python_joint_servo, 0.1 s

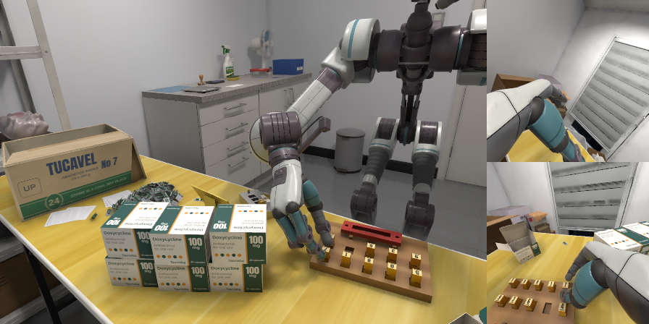R joints 82 24 -33 86 48 -66 46, 929 -63 47, 1 58 -82, 100 -5 -3, 9, tips 21 37 153, 23 79 155, 9 54 92. L joints 120 47 -53 137 32 -104 134, 702 122 467, 76 -48 -44, -59 -79 -15, 119, tips 21 14 152, 30 -130 154, 6 -130 154. Torso joints 276. Camera 1383 65 396, -78 -50 -37, -52 85 -5
right.servo_j([1.438, 0.424, -0.573, 1.496, 0.833, -1.146, 0.798])
right.gripper.move(0.009)
right.move_thumb(0.021, 0.037, 0.153)
right.move_index(0.023, 0.079, 0.155)
right.move_middle(0.009, 0.054, 0.092)
left.servo_j([2.091, 0.821, -0.933, 2.389, 0.555, -1.810, 2.340])
left.gripper.move(0.119)
left.move_thumb(0.021, 0.014, 0.152)
left.move_index(0.030, -0.130, 0.154)
left.move_middle(0.006, -0.130, 0.154)
torso.move(0.276)

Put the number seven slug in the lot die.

right.servo_j([1.434, 0.421, -0.575, 1.492, 0.827, -1.140, 0.798])
right.move_index(0.023, 0.080, 0.155)
right.move_middle(0.009, 0.054, 0.093)
